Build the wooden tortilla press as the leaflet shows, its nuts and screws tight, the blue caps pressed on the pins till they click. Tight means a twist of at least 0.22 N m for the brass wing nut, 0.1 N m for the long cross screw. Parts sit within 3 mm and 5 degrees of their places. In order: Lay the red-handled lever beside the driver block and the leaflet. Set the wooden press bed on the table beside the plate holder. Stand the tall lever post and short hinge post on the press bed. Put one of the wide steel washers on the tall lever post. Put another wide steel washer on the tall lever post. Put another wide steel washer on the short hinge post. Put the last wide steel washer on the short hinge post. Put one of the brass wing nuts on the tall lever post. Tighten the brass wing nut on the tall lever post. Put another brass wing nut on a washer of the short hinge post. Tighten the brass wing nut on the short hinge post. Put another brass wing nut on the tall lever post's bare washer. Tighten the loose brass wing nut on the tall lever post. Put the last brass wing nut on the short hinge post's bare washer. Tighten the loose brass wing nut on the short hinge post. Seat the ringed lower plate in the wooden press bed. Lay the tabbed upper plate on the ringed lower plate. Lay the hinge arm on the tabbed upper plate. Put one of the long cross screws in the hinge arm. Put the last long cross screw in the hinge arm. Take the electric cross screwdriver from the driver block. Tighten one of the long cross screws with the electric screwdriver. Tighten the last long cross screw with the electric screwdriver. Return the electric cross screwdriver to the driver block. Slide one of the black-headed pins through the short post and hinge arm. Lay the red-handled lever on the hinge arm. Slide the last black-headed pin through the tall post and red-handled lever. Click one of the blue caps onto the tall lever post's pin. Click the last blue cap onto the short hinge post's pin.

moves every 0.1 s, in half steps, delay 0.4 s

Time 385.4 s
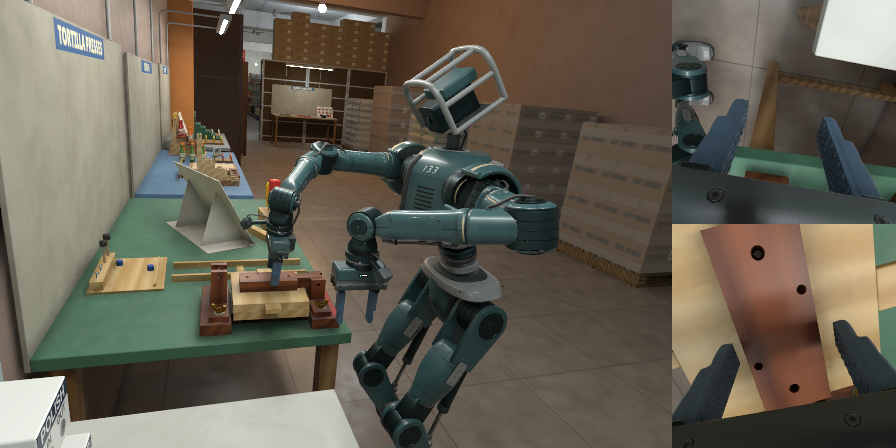C517 R466619516490599513476485596076e492547580 L519616456500600500403500476056e586546425

hold
hold
B499499501
B497496507
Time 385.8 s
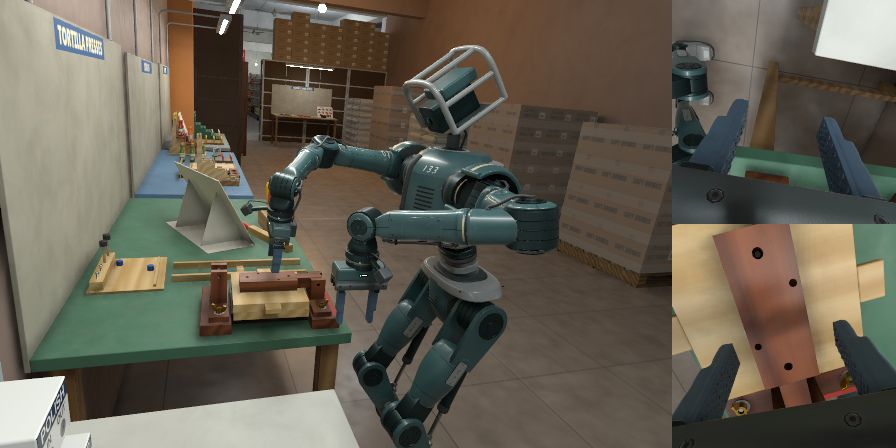C517 R467612516490599513476485596076e493543581 L519616456500600500403500476056e586546425

R500500500 B494490517
B491483527
B487477536
B484472544
B483469549
